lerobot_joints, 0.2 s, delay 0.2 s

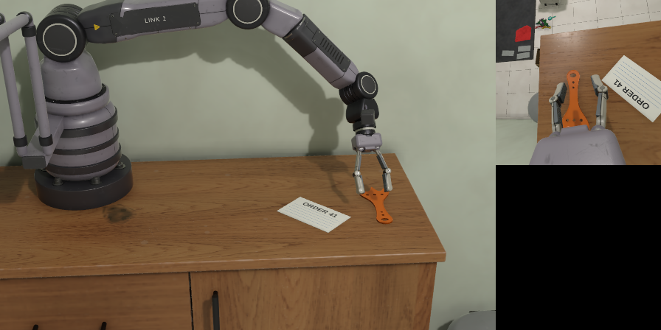R joints 2 77 58 127 -52 114, 592 -150 61, 8 -63 -77, -98 -17 4, 44. Camera 303 -1398 741, 3 89 -45, 100 -4 -2
{"j1.pos": 2.5, "j2.pos": 77.1, "j3.pos": 57.9, "j4.pos": 127.0, "j5.pos": -51.6, "j6.pos": 113.5, "grip.pos": 48}

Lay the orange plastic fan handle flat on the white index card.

{"j1.pos": 1.2, "j2.pos": 88.3, "j3.pos": 37.1, "j4.pos": 134.9, "j5.pos": -61.0, "j6.pos": 110.3, "grip.pos": 48}
